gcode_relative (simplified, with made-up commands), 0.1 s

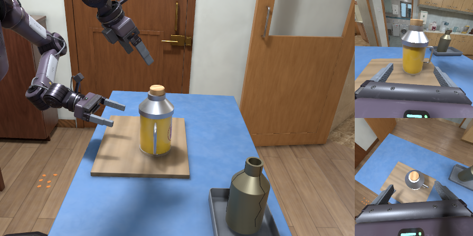R 515 -33 354, 52 22 -83, 40 -92 0, 110. L 446 38 128, 92 -34 -21, -34 -94 0, 110. Base. Camera 450 -925 613, 18 87 -46, 98 -18 5

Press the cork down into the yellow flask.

M2
